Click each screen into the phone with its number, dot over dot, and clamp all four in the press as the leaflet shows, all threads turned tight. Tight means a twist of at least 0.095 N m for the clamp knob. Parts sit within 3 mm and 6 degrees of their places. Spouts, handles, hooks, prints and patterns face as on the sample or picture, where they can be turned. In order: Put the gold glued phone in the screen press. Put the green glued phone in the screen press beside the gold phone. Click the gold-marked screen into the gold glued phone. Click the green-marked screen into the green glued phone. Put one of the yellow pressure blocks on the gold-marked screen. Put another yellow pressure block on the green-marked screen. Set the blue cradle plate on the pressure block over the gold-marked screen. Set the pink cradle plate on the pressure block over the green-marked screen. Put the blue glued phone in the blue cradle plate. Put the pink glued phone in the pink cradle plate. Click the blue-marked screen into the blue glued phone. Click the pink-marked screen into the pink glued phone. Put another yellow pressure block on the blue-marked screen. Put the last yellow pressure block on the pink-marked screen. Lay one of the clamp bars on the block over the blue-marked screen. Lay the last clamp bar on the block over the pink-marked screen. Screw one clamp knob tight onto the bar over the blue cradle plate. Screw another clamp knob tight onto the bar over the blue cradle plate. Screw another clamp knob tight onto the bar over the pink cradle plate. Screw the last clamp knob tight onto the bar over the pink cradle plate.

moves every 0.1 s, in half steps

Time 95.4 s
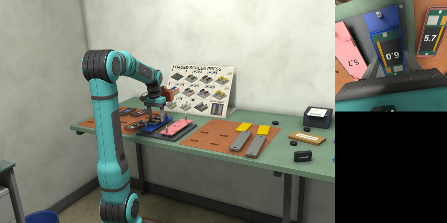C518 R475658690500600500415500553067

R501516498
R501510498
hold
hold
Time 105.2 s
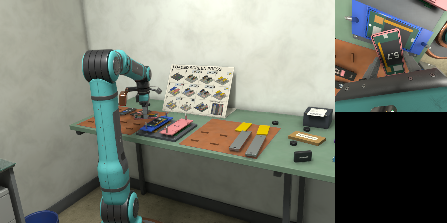C518 R462653694500600500495500400064

R529500483500546500500
R529500483500546500500
R531500483501544498500
R530500481501544498500
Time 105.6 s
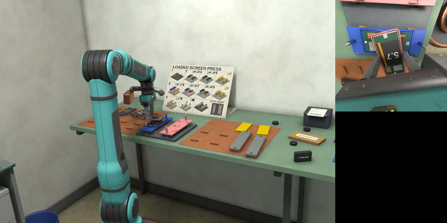C518 R467653691500600500467500405064

R529500483501546498500
R529498483502546501500
R531498483502546501500
R531498483500544500500
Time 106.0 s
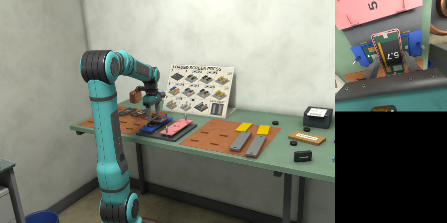C518 R473653688500600500442500418064

R531500483501546498500
R529500483501546498500
R530500481500546500500
R530498481500544500500
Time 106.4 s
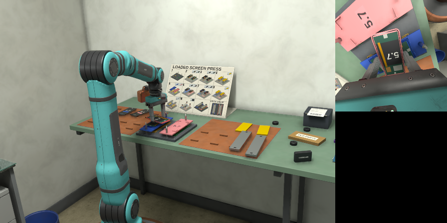C518 R478654685500600500422500438064

R529500483500544500500
R529500483501546498500
R529500483500546500500
R529500483500546500500
